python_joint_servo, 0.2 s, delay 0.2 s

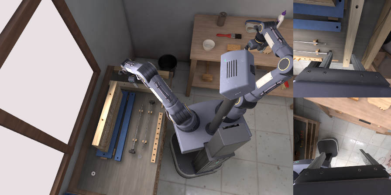R joints 9 -1 -4 98 -20 79 -10, 355 -371 400, 0 0 -100, 0 -100 0, 110. L joints 16 36 -19 83 1 62 37, 454 416 198, -8 -19 -98, 92 -38 -1, 60. Torso joints 594. Base. Camera -368 391 1517, 46 -1 -89, -20 -98 -9
right.servo_j([0.160, -0.023, -0.076, 1.713, -0.348, 1.380, -0.182])
right.gripper.move(0.110)
left.servo_j([0.281, 0.620, -0.331, 1.447, 0.011, 1.087, 0.638])
left.gripper.move(0.060)
torso.move(0.594)
base.move(0.000, 0.000, 0.000)

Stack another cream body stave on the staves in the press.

right.servo_j([0.160, -0.025, -0.076, 1.713, -0.347, 1.380, -0.182])
left.servo_j([0.197, 0.706, -0.311, 1.495, 0.027, 0.971, 0.741])
